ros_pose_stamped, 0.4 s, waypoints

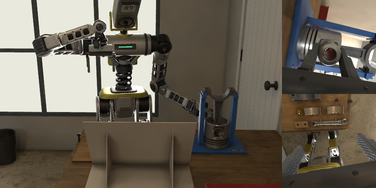R 311 -142 354, 0 0 -100, 0 -100 0, 110. L 381 414 92, 98 21 0, 0 0 100, 40. Base. Camera 1928 -198 737, -94 15 -30, 15 99 0
right_pose: {position: {x: 0.3111, y: -0.1417, z: 0.3544}, orientation: {x: 1.000, y: 0.000, z: 0.000, w: 0.000}}
right_gripper: {position: 0.1100}
left_pose: {position: {x: 0.3806, y: 0.4136, z: 0.0919}, orientation: {x: 0.445, y: 0.550, z: 0.549, w: 0.446}}
left_gripper: {position: 0.0397}
base: {forward: 0.0000, left: 0.0000, turn_left: 0.000}

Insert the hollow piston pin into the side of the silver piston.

right_pose: {position: {x: 0.3108, y: -0.1421, z: 0.3544}, orientation: {x: 1.000, y: 0.000, z: 0.000, w: 0.000}}
left_pose: {position: {x: 0.4088, y: 0.4087, z: 0.0943}, orientation: {x: 0.442, y: 0.547, z: 0.551, w: 0.449}}
left_gripper: {position: 0.0297}
